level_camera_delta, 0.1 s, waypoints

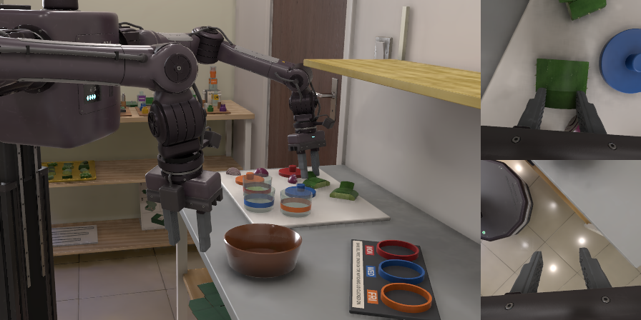R -75 355 843, 7 98 17, 91 1 -42, 46. L 215 447 1577, 13 98 -16, -78 0 -63, 37. Base. Camera 490, 1 25 97, 100 -2 0

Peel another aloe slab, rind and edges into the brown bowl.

R500500500500500500501 L481471470500501500494 B500500500
